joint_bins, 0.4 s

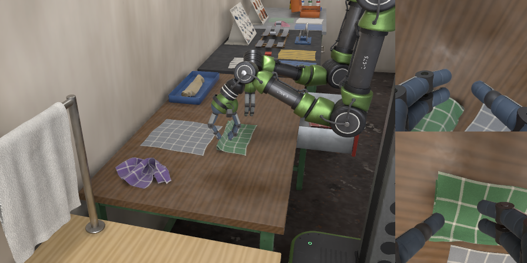R joints -21 3 103 -38 -106 -94, 472 -129 928, 0 7 -100, -26 96 6, 36, tips 0 -27 145, 12 26 147, -12 26 147. L joints -7 -2 116 -17 -78 -155, 498 201 972, 0 0 -100, 94 34 0, 22, tips 0 20 146, 12 -19 147, -12 -19 147. Torso joints 724. Base. Camera 223 1368 1585, 27 -85 -45, -96 -29 -3

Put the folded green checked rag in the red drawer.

113 144 101 126 118 154 73 128 128 128 128 128 128 128 128 128 128 128 128 128 128 128 45 128 128 128 128 128 128 128 128 128 128 128 128 128
